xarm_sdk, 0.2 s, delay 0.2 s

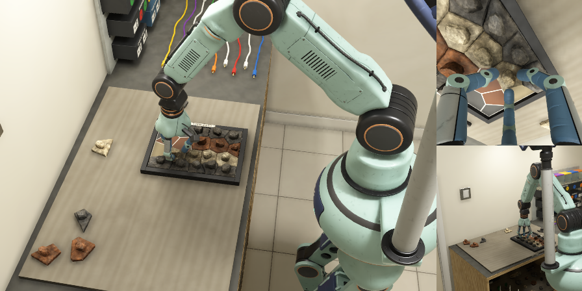R 502 -88 49, 1 1 -100, 92 38 1, 34, tips 0 -27 146, 19 11 146, -23 13 146. Base. Camera 222 876 1145, 11 -67 -73, -99 -17 1
arm.set_servo_cartesian([502.4, -87.6, 49.4, 179.4, -0.2, 112.6])
arm.set_gripper_position(202)
arm.move_thumb(0.0, -26.5, 146.1)
arm.move_index(19.0, 11.2, 146.2)
arm.move_middle(-22.6, 12.7, 146.4)
base.move(0.0, 0.0, 0.0)

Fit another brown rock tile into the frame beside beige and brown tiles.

arm.set_servo_cartesian([510.1, -69.7, 81.3, 179.3, -0.2, 114.0])
arm.set_gripper_position(269)
arm.move_thumb(0.0, -30.4, 146.1)
arm.move_index(26.5, 15.3, 146.2)
arm.move_middle(-27.1, 15.2, 146.3)
base.move(-0.2, 0.1, 0.0)
